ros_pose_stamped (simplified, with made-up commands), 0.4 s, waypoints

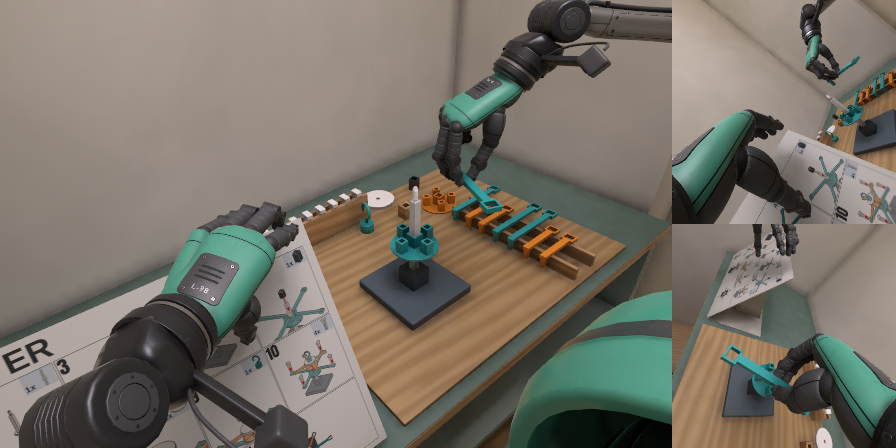R 439 -87 247, 2 7 -100, 37 92 7, 6, tips 15 37 124, 23 58 126, 7 58 125, -10 42 56, -22 41 51. L 405 250 266, 54 -39 -74, -34 70 -62, 96, tips 15 12 123, 21 -106 124, 4 -106 125, -13 -107 122, -28 -104 102. Base. Camera 75 360 565, 70 -43 -57, -57 -82 -9
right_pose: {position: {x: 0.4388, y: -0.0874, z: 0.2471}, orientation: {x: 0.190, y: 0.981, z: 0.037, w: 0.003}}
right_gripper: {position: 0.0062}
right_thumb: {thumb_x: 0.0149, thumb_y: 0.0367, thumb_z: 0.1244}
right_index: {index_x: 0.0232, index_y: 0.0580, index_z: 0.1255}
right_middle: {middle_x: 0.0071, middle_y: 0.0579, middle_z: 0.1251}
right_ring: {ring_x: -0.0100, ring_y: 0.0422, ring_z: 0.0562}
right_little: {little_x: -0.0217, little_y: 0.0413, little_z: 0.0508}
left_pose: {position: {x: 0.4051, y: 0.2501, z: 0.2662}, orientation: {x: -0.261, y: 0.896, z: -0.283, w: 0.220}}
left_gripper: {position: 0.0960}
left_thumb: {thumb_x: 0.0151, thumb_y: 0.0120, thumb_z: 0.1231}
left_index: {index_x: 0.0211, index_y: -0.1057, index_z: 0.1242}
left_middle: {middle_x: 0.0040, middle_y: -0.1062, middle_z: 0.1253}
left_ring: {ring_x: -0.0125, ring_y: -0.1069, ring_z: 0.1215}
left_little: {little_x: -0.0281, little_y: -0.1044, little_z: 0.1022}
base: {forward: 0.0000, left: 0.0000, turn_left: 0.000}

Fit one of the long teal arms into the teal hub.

right_pose: {position: {x: 0.4720, y: -0.0060, z: 0.2692}, orientation: {x: 0.480, y: 0.876, z: 0.035, w: 0.017}}
right_gripper: {position: 0.0000}
right_thumb: {thumb_x: 0.0180, thumb_y: 0.0628, thumb_z: 0.1130}
right_index: {index_x: 0.0212, index_y: 0.0453, index_z: 0.1206}
right_middle: {middle_x: 0.0050, middle_y: 0.0453, middle_z: 0.1192}
right_ring: {ring_x: -0.0103, ring_y: 0.0415, ring_z: 0.0566}
right_little: {little_x: -0.0213, little_y: 0.0413, little_z: 0.0507}
left_pose: {position: {x: 0.4053, y: 0.2504, z: 0.2663}, orientation: {x: -0.260, y: 0.896, z: -0.283, w: 0.220}}
base: {forward: -0.0001, left: 0.0001, turn_left: 0.000}
